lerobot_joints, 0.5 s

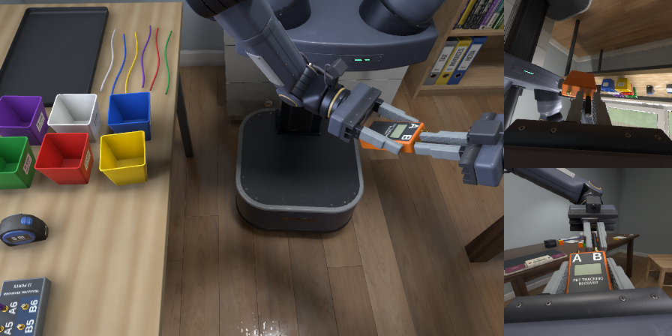R joints 0 71 10 122 133 79 -28, 437 87 188, 57 82 6, 82 -57 0, 60. L joints 23 57 30 73 4 85 -114, 474 111 212, -48 -69 -55, 84 -53 -8, 15. Torso joints 538. Camera 882 -180 733, -55 0 -83, -3 100 2
{"right_j1.pos": 0.1, "right_j2.pos": 70.9, "right_j3.pos": 9.5, "right_j4.pos": 122.2, "right_j5.pos": 133.4, "right_j6.pos": 78.8, "right_j7.pos": -27.9, "right_grip.pos": 54, "left_j1.pos": 22.9, "left_j2.pos": 56.7, "left_j3.pos": 29.5, "left_j4.pos": 73.1, "left_j5.pos": 3.5, "left_j6.pos": 85.4, "left_j7.pos": -113.9, "left_grip.pos": 13, "t1.pos": 538.4}

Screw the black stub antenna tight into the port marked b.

{"right_j1.pos": 0.1, "right_j2.pos": 70.9, "right_j3.pos": 9.6, "right_j4.pos": 122.2, "right_j5.pos": 133.4, "right_j6.pos": 78.7, "right_j7.pos": -27.8, "right_grip.pos": 45, "left_j1.pos": 23.1, "left_j2.pos": 56.8, "left_j3.pos": 29.6, "left_j4.pos": 69.4, "left_j5.pos": 3.4, "left_j6.pos": 89.2, "left_j7.pos": -113.8, "left_grip.pos": 23, "t1.pos": 538.5}
